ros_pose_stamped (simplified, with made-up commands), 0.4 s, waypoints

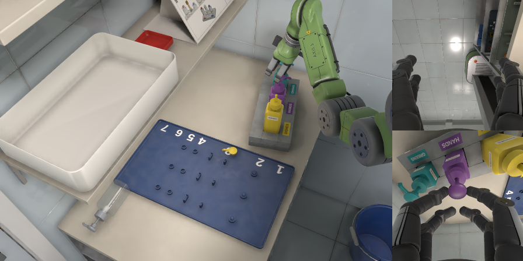R 475 -581 1045, 26 -2 -97, 6 100 0, 25, tips 19 -20 146, 18 21 146, -18 10 144, -18 -11 144. L 468 359 1044, 0 0 -100, 0 -100 0, 126, tips 18 74 147, 18 -74 147, -18 -74 147, -18 74 147. Base. Camera 189 321 1873, 37 -52 -77, -86 -51 -7
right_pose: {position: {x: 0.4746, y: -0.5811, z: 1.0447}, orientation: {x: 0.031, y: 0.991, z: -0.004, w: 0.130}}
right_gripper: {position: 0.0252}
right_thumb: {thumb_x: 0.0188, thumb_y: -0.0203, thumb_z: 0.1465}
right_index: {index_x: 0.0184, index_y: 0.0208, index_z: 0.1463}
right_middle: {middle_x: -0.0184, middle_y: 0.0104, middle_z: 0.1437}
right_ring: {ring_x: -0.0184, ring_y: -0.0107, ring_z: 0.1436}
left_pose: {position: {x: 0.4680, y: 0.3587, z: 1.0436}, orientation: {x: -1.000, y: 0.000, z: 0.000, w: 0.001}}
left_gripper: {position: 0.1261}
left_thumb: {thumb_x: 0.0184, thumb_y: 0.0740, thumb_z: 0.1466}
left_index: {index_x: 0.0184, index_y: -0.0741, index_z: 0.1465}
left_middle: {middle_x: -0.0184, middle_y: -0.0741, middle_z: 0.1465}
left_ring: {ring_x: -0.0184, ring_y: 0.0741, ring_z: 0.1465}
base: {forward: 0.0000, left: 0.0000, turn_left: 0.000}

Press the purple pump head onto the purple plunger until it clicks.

right_pose: {position: {x: 0.4744, y: -0.5822, z: 1.0433}, orientation: {x: 0.079, y: 0.988, z: -0.010, w: 0.128}}
right_gripper: {position: 0.0239}
right_thumb: {thumb_x: 0.0188, thumb_y: -0.0205, thumb_z: 0.1466}
right_index: {index_x: 0.0184, index_y: 0.0208, index_z: 0.1462}
right_middle: {middle_x: -0.0184, middle_y: 0.0113, middle_z: 0.1440}
right_ring: {ring_x: -0.0184, ring_y: -0.0117, ring_z: 0.1438}
left_pose: {position: {x: 0.4681, y: 0.3588, z: 1.0435}, orientation: {x: -1.000, y: 0.000, z: 0.000, w: 0.000}}
base: {forward: 0.0000, left: 0.0001, turn_left: 0.000}
